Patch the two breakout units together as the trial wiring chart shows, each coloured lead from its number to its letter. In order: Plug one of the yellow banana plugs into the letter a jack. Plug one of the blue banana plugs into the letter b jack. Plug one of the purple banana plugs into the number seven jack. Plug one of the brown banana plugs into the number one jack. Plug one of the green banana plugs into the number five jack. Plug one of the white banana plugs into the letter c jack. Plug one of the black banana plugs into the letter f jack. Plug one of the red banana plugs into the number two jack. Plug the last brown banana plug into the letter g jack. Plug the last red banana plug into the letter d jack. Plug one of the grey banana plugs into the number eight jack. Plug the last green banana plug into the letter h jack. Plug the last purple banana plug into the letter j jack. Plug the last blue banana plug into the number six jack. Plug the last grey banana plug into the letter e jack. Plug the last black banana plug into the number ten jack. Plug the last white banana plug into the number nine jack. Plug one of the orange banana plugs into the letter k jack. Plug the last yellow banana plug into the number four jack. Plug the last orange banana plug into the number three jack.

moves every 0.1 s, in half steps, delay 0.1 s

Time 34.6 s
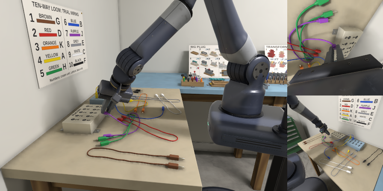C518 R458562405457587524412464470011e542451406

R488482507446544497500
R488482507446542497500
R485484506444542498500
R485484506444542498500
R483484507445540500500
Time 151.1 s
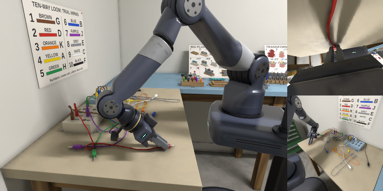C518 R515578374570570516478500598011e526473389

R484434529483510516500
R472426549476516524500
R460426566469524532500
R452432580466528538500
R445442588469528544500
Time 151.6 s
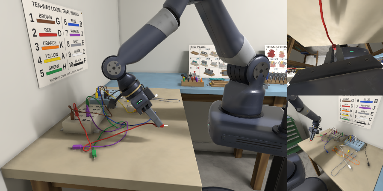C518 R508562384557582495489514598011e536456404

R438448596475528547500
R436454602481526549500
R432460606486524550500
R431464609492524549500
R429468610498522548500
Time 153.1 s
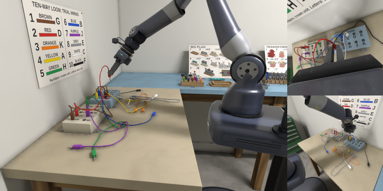C518 R452540474437577494506513599011e551448444

R448548573520508512500
R462558552514504504500
R477560528504502500500
R488554511501502497500
R496544502498500496500
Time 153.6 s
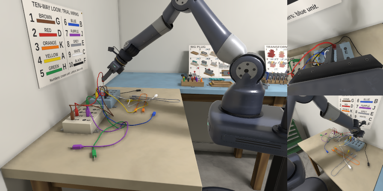C518 R439555493431572509512499599011e538462453

R500530500498500496500
R502514499
hold
hold
hold
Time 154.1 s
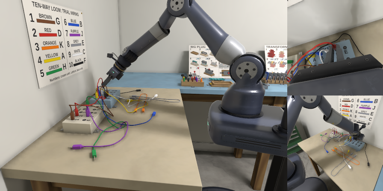C518 R439560493432573509512500599011e536464454

hold
hold
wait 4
R503500501500500504500
R504504500499500507500
R504506500
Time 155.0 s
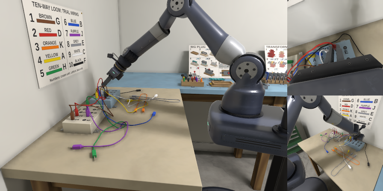C518 R439561493430571508512500599011e536464455

R502506499
R502506499
R502508499
R503512501
R503512501
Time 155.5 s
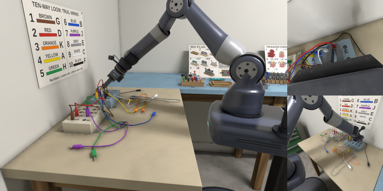C518 R439563493430571508512501599011e535465455

R501508502
R501506502
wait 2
R501514502
R501524502
R501530502
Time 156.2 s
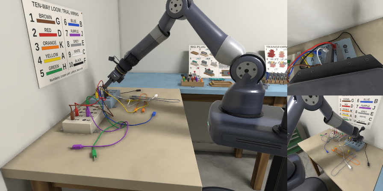C518 R439564493430571508512501599011e535466456

R501532502
R501534502
hold
R501518502
R501508502
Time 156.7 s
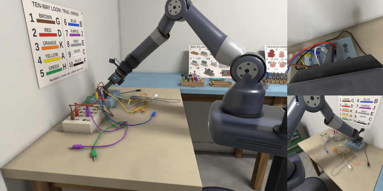C518 R439567492429570508512500599011e534468456

R501502502
R503498501
hold
hold
R503498501500500500513
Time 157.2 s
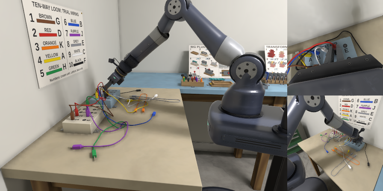C518 R439567493430571508512501599011e534467456

hold
hold
hold
R506492499
R512480498501502502500
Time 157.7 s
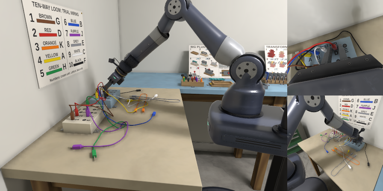C518 R439566493430571508512501599024e534467456

R526464498
R538450498500504500500
R544448502492510502500
R542456503482520505500
R540466503470528507500
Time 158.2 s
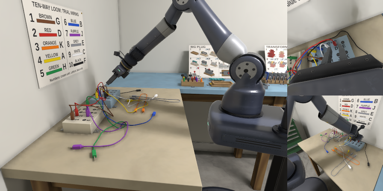C518 R448555493429570510521507598024e543457453

R539472504458536506500
R538476507452542507500
R538480507450542508500
R540486506449542507500
R540488508449544507500
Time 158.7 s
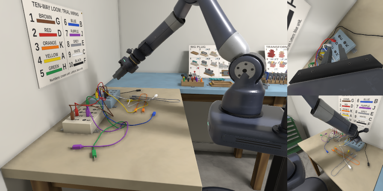C518 R457549494427568507548543576024e550452453

R540492508449544507500
R539494509449544507500
R539496509448542505500
R539498509446542506500
R540500511448542505500
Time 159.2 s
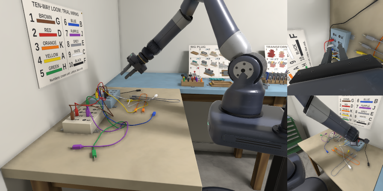C518 R468548496426567504566572523024e556449454

R539502509448542505500
R539506509448542505500
R537510510448542505500
R534512509448542505500
R534514509448542505500
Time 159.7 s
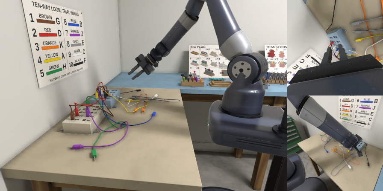C518 R478549499423564502558571461024e561448456

R534518509447542503500
R532520508447540503500
R529524507447540503500
R526526507446540504500
R523528506447538503500
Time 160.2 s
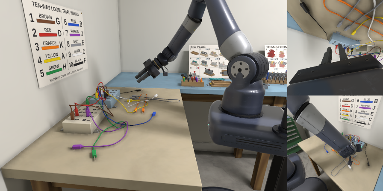C518 R487556502421561500527536411024e563450463

R521534505449536502500
R518540504457530500500
R513546502468522499500
R510544502478512498500
R507538501489506497500
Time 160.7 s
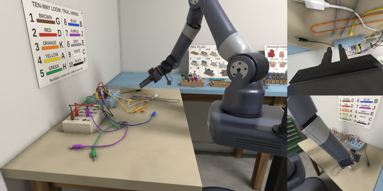C518 R491567503421561498504501400024e560457471

R503522501496502497500
R501510497
hold
hold
hold
R484510499501500497500
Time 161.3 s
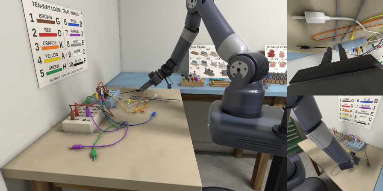C518 R491570503421562497503500400024e559459472

R467522497499500494500
R460528497498498492500
R464526496501500493500
R474522498500500496500
R486518499
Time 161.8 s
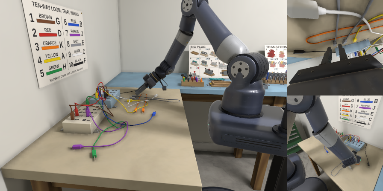C518 R483576502425566497503499400024e552464473

R495510498
hold
hold
hold
R502498499500500500476
hold
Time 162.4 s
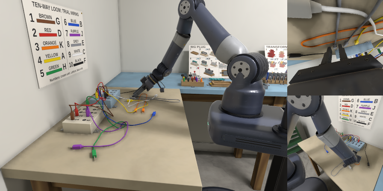C518 R481578502425566496504498400024e551465473

hold
hold
hold
hold
R502488499
R501470497
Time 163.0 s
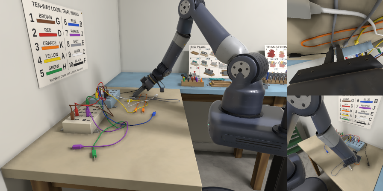C518 R481578502425566496504498400011e551464473

R498454492506496499500
R493442483512488498500
R489438474520476496500
R486440465531466495500
R481442456540458495500
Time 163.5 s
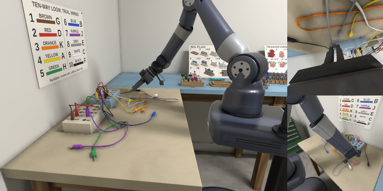C518 R479565498427568495516510402011e555454463

R476444447545452494500
R473448440546450494500
R470452435548448493500
R471458432548450493500
R470462430546450494500
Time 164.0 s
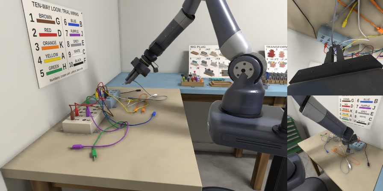C518 R472551482435575495557545431011e557446447

R469468428546448494500
R467472429548448493500
R468474427548448493500
R467476425546450494500
R468480427546450494500
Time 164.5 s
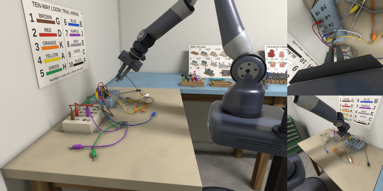C518 R462543463442581500581558490011e557442435

R465484426548448493500
R465488426548450493500
R466494423548450493500
R467498425548448493500
R465504426548448493500
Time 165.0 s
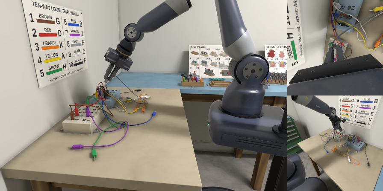C518 R452540442445583511574543551011e553443425

R467514429546450494500
R471526432546452494500
R474534443540456495500
R481544456534464496500
R487550471523474497500
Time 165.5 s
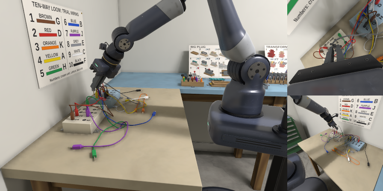C518 R444545425444580520547511587011e545447417

R492556481512486498500
R497550490504494500500
R500542496
R502526499
hold
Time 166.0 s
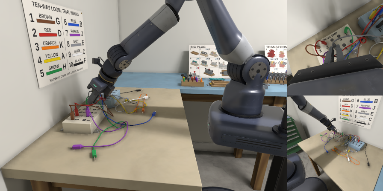C518 R442560420443579522535500594011e536455413

hold
hold
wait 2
R502498504
hold
hold
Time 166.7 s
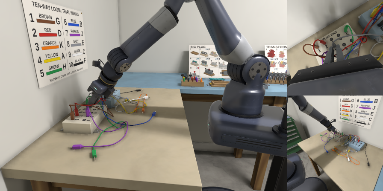C518 R442561420443579522536500593011e536455413

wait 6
R505496502497502495500
R506496499494500492500
R504500500494500494500
R503504501496500497500
R503508501
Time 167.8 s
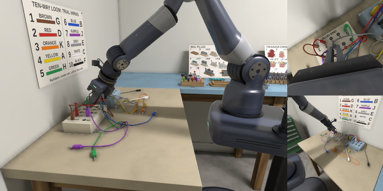C518 R442561420446582520536501593011e536455414

R503510501
R503512501
R503514501
hold
hold
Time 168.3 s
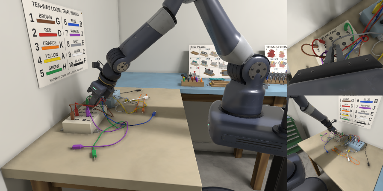C518 R442563420445582519536502593011e535456414

hold
hold
R504514500
R504522500
R505530502
R505538502
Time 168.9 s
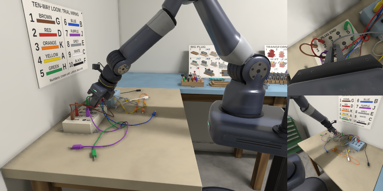C518 R442564420444581520536502593011e534456414

R505540502
hold
R502516504
R504506503
R504500503
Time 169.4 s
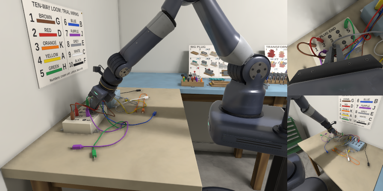C518 R442566420445581520536502593011e533457414

R502496504
hold
hold
R501496502500500500513
hold
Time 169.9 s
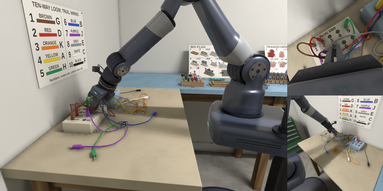C518 R442566420446582519536502593016e533457414

hold
hold
R504496500
R509486500
R515472494
R522452486
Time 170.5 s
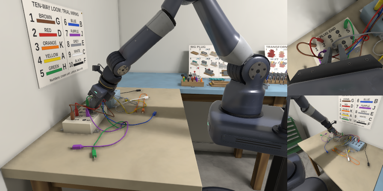C518 R443565420446582519536501593024e534456414

R527440479496502497500
R527444474491508491500
R523454467482512483500
R520464456472518472500
R516472449465524464500
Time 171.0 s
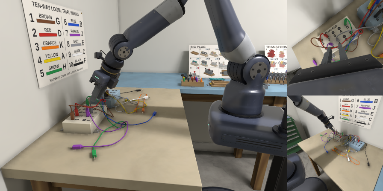C518 R449551412455588514542507590024e544449413

R513482439458528459500
R512488433454530456500
R512496433454530456500
R512504433456530455500
R510514434456532455500
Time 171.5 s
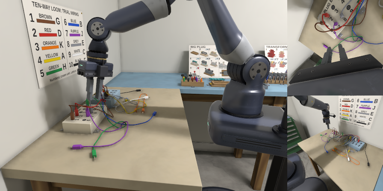C518 R452547395491598484569518570024e534457413

R507522437454532456500
R508530442454532456500
R508538446456530455500
R505544459461526462500
R505548470467522468500
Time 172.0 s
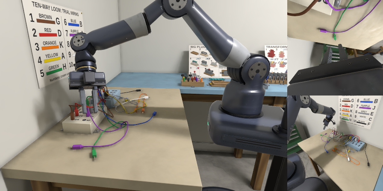C518 R454555378519581445590508542024e519474416

R505550479477516478500
R504550486486510487500
R502544492493506495500
R503534496
R503516501
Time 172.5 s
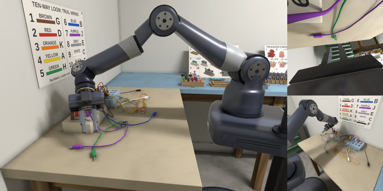C518 R454568373523568430595500531024e513484417

R503504501
hold
hold
R508508494500498500500
R514518484
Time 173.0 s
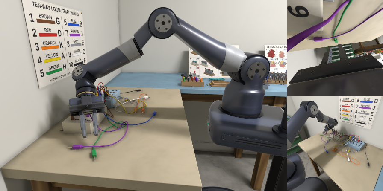C518 R454570373523568430595500531024e513484417

R518526475500498500500
R516528471501496502500
R514528475
R512524480500498500500
R508516489
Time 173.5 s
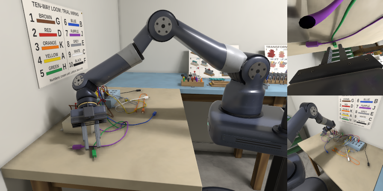C518 R458577366525568431594500534024e512487413

R506510494
R504504498
hold
hold
R503498501500500500476
hold
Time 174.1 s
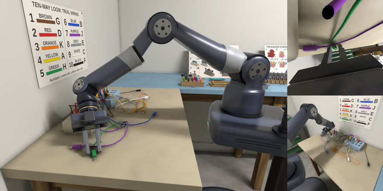C518 R458580365525568431594500534024e511488412

hold
R503498501
hold
hold
R504488503501500502500
R503470505500500504500
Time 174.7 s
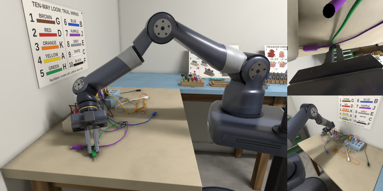C518 R458579365525568431594500534011e512488412

R500450513498500510500
R499436528496500518500
R498428547496498531500
R497422567498496547500
R497424588500494556500
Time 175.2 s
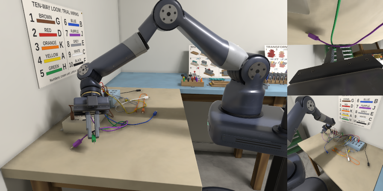C518 R458566371515570430593514534011e518476416

R494432603507494560500
R493440615513496563500
R493448619520496564500
R492456622526494561500
R490462626534492559500
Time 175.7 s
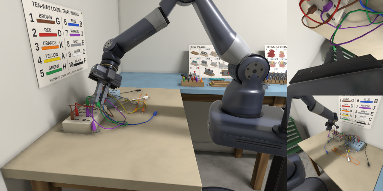C518 R456548402473574439566560544011e540452429

R491468627539492556500
R490472630545492551500
R491478632549494546500
R490484630553492540500
R491490632559492534500
